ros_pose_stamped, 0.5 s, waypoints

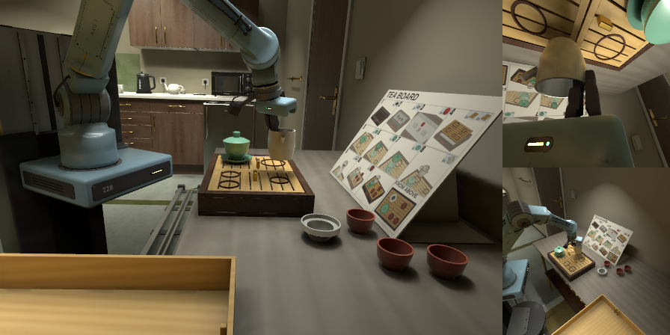R 569 152 976, 10 26 -96, -91 42 2, 4. Base. Camera 855 -548 1098, -42 86 -28, 89 45 3
pose: {position: {x: 0.5691, y: 0.1521, z: 0.9755}, orientation: {x: -0.532, y: 0.835, z: 0.082, w: 0.114}}
gripper: {position: 0.0040}
base: {forward: 0.0000, left: 0.0000, turn_left: 0.000}

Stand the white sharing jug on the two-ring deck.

pose: {position: {x: 0.5186, y: 0.2235, z: 0.9778}, orientation: {x: -0.562, y: 0.815, z: 0.086, w: 0.112}}
gripper: {position: 0.0000}
base: {forward: -0.0001, left: 0.0001, turn_left: 0.000}
